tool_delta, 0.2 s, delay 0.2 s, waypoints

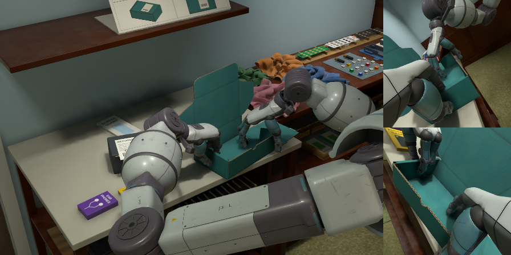R 217 903 1351, 8 100 -4, -91 9 41, 95, tips 22 1 154, 30 115 154, 6 118 155. L 45 888 1253, 17 97 18, -71 25 -66, 0, tips 22 -48 151, 25 -71 154, 9 -56 78. Base. Camera 1732, -1 52 85, 100 2 0

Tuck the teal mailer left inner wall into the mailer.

R506489500503502507504t500501500i500499500m499505501 L505499502499504509500t504471487i506533484m500500500 B500499500
